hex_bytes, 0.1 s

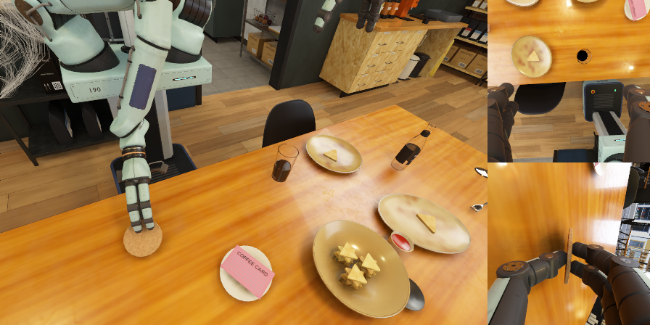R -196 577 323, 29 55 -78, 18 -83 -52, 1, tips 0 -13 176, 15 12 178, -15 11 178. L 274 115 656, 0 100 0, -85 0 -53, 152, tips 0 92 177, 15 -91 178, -15 -91 178. Camera 1383, 9 69 71, 99 -13 0

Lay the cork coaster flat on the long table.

7FA7E180C875807801FF18007DA80D80082780D80083380D800800800800800800000800800800800800800800800800
